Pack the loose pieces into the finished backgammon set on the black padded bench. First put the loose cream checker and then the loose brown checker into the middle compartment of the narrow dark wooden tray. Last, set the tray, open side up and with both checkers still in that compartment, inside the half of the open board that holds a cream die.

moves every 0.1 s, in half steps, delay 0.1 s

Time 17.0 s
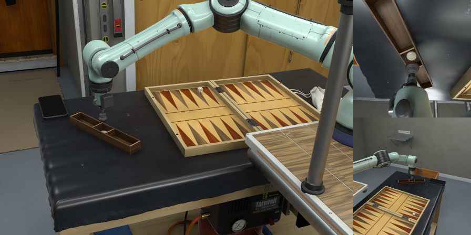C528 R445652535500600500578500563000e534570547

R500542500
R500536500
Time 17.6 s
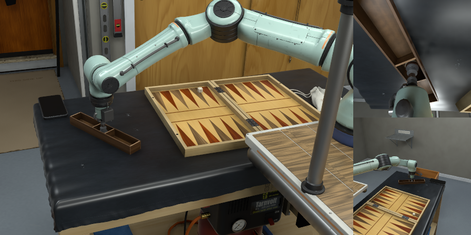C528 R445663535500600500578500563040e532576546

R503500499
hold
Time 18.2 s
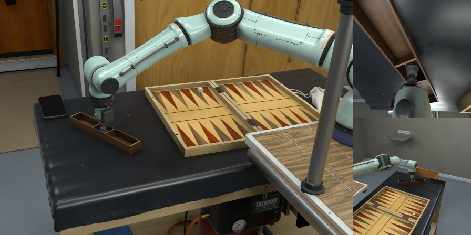C528 R445662535501600500578500563040e532576546

R488440511
R474454523
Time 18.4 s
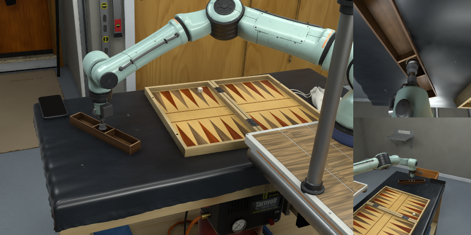C528 R444657535501600500578500563040e532573546

R462478532
R469498526
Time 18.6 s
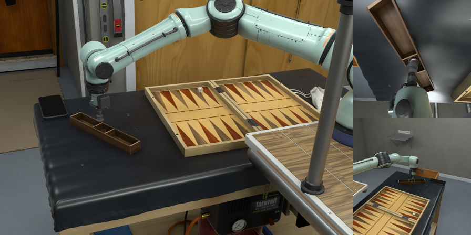C528 R441652538500600500578500563040e532573544

R482506517
R494504506
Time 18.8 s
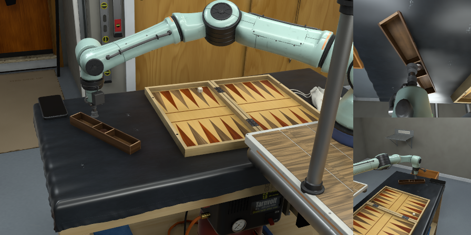C528 R437652541501600499578500563040e529578541

R499500502501500503500
hold
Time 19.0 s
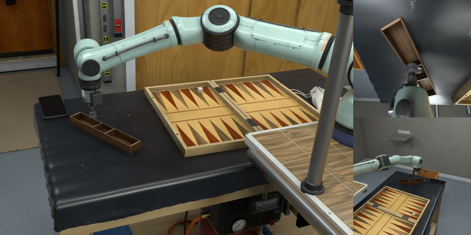C528 R436653542501600499578500563040e529580540

hold
hold
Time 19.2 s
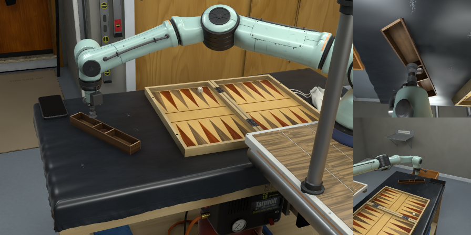C528 R436653542500600500578500563040e529580540

hold
R503496497
hold
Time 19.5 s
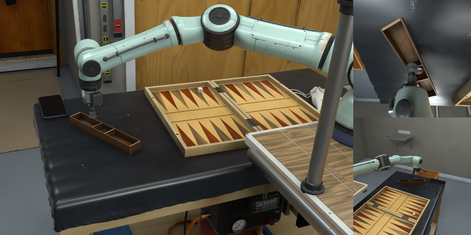C528 R436653542500600500578500563040e529580540

hold
R503496499
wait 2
R503512499
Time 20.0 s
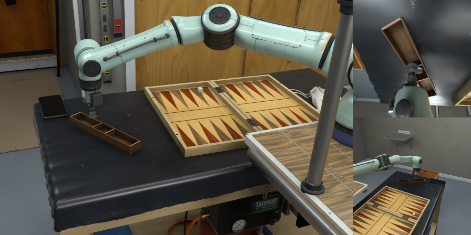C528 R436653542500600500578500563040e529579540

R503528499
R503538499e496530501
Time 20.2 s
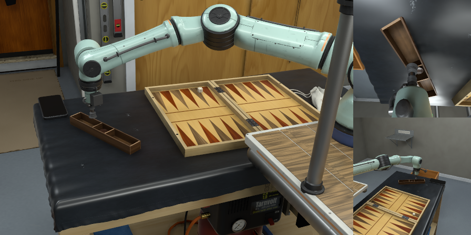C528 R436654542500600500578500563040e529580540

R503542499e496534499
R503540499e497530497
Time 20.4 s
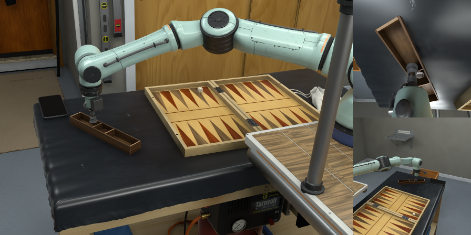C528 R436659542500600500578500563040e528583540

R503532497
R503516499
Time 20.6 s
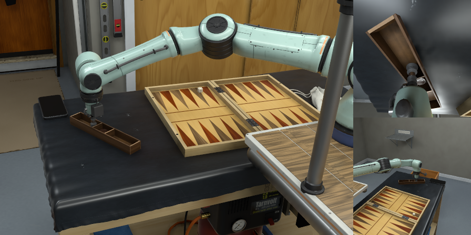C528 R436664542500600500578500563040e528587540

hold
hold
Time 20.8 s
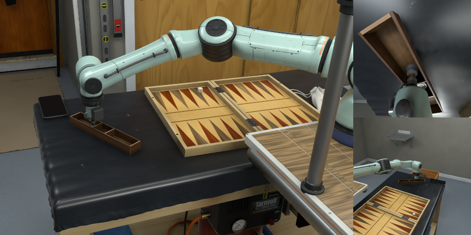C528 R436666542500600500578500563040e528588539

R503500499500500500460
hold
hold
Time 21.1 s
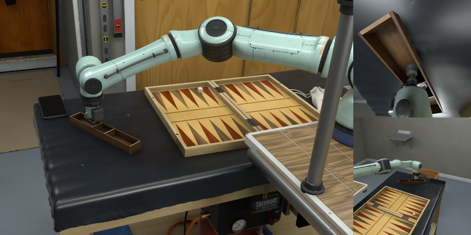C528 R436666542500600500578500563040e528588539

hold
hold
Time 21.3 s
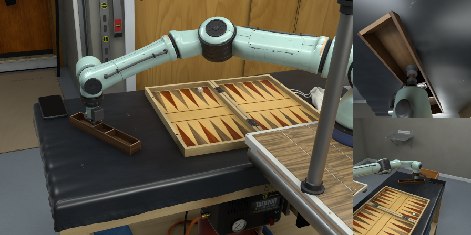C528 R436666542500600500578500563000e528588539

hold
R501498498
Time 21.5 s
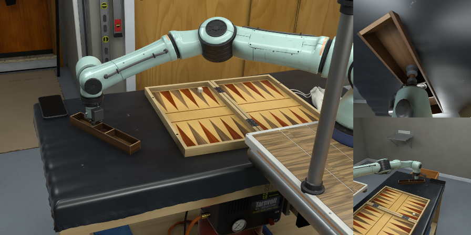C528 R436666542500600500578500563000e528588539

R501492498
R501480498
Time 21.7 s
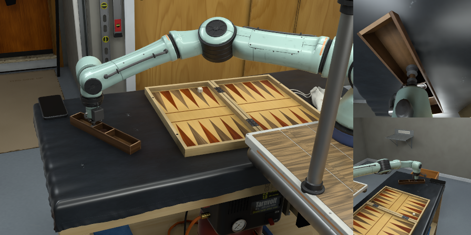C528 R436666542500600500578500563000e528588539

R502456501
R504438501
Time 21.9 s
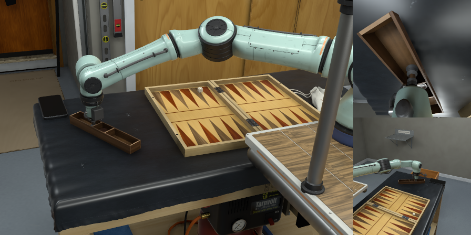C528 R436664542500600500578500563000e528587539

R517438506
R530450512
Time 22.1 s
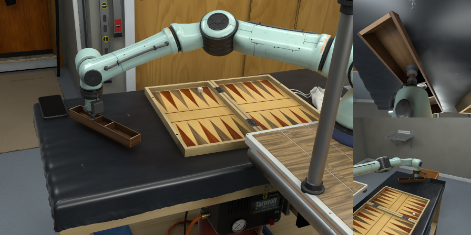C528 R436658542500600500578500563000e529583540

R533468515
R528484511e521476532
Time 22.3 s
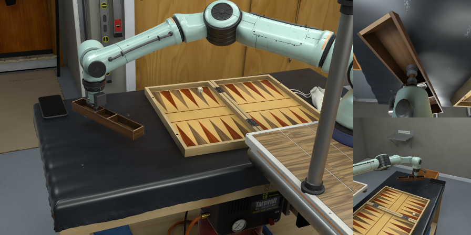C528 R439653543500600500578500563000e531576544

R517494506
hold
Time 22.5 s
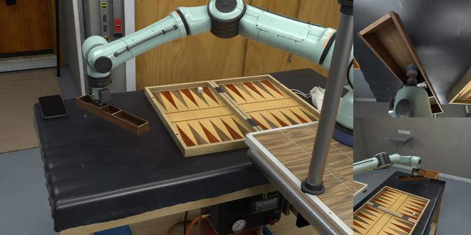C528 R443651545500600500578500563000e534573548

hold
hold
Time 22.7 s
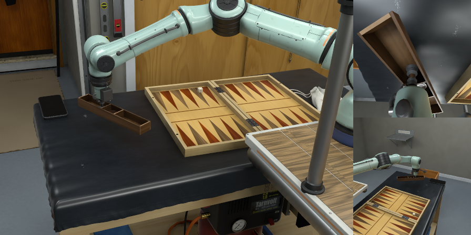C528 R443651545500600500578500563000e534572549

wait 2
R500498500
hold
